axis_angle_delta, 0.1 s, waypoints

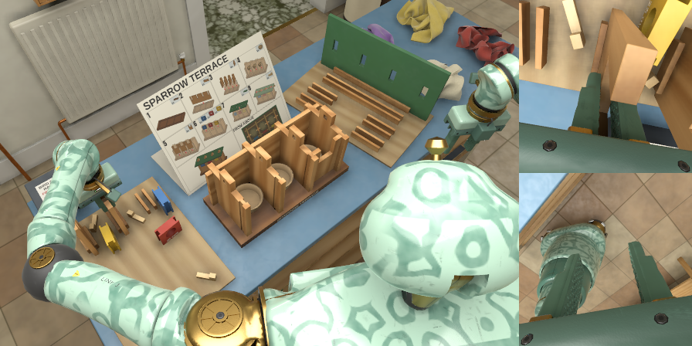R 415 -322 264, 1 0 -100, -1 -100 0, 44. L 477 528 93, 0 0 -100, -53 85 0, 11. Base. Camera -79 210 1005, 55 -8 -83, -14 -99 0

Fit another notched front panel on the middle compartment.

right position: 0.1 0.0 0.0; rotation: 0.09 -0.41 -0.91 0.1
left position: -0.1 -0.2 2.1; rotation: -0.03 0.21 0.98 0.7; gripper: 0.0
base: 0.0 0.0 0.0
